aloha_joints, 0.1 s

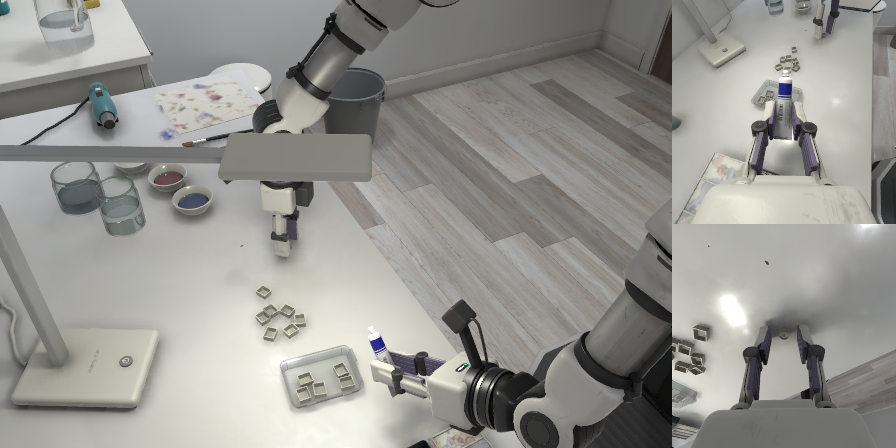R joints 88 12 48 1 -39 -152, 661 -370 761, 0 0 -100, -64 -77 0, 34. L joints 90 -10 70 114 -55 8, 657 -20 835, 37 -83 -42, -93 -32 -18, 20. Torso joints 735. Camera 909 375 1462, -32 -69 -65, -91 42 -1
[1.565, -0.171, 1.222, 1.988, -0.967, 0.141, 0.20, 1.534, 0.201, 0.841, 0.013, -0.685, -2.659, 0.36, 0.735]

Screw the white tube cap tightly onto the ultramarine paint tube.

[1.565, -0.170, 1.222, 1.987, -0.968, 0.142, 0.14, 1.522, 0.200, 0.831, 0.017, -0.680, -2.661, 0.36, 0.735]
